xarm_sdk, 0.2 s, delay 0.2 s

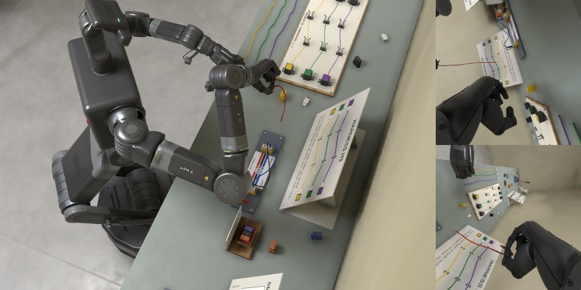R 475 -211 407, 57 -38 -73, 55 83 1, 0, tips 18 38 107, 20 51 109, 6 45 62, -10 44 56, -22 42 51. L 480 75 151, 86 0 -50, 0 100 0, 9, tips 18 -30 106, 18 -64 108, 6 -44 74, -10 -40 66, -21 -39 60. Base. Camera 67 -1032 1724, 12 46 -88, 95 -32 -4
right.set_servo_cartesian([475.4, -210.5, 406.6, 179.6, 43.3, 146.2])
right.set_gripper_position(0)
right.move_thumb(18.1, 37.7, 106.7)
right.move_index(19.8, 51.5, 108.7)
right.move_middle(6.5, 45.4, 62.2)
right.move_ring(-9.9, 43.7, 55.9)
right.move_little(-22.1, 42.1, 50.5)
left.set_servo_cartesian([479.9, 75.5, 151.3, -179.5, 59.7, -179.6])
left.set_gripper_position(78)
left.move_thumb(17.5, -30.0, 106.2)
left.move_index(17.9, -64.0, 107.7)
left.move_middle(6.1, -43.7, 74.4)
left.move_ring(-9.8, -40.0, 66.1)
left.move_little(-21.5, -39.0, 59.6)
base.move(0.0, 0.0, 0.0)

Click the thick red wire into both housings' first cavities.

right.set_servo_cartesian([491.1, -110.4, 386.6, 179.6, 47.6, 160.9])
right.set_gripper_position(1)
right.move_thumb(18.6, 48.2, 101.2)
right.move_index(21.1, 41.1, 101.3)
right.move_middle(6.5, 45.1, 62.3)
right.move_ring(-10.0, 43.8, 56.0)
right.move_little(-21.7, 42.1, 50.5)
left.set_servo_cartesian([479.9, 75.5, 151.3, -179.4, 59.7, -179.6])
left.move_thumb(17.6, -29.9, 106.2)
left.move_index(18.0, -64.0, 107.5)
left.move_middle(6.0, -43.1, 74.7)
left.move_little(-21.3, -39.0, 59.7)
base.move(0.0, 0.3, 0.0)
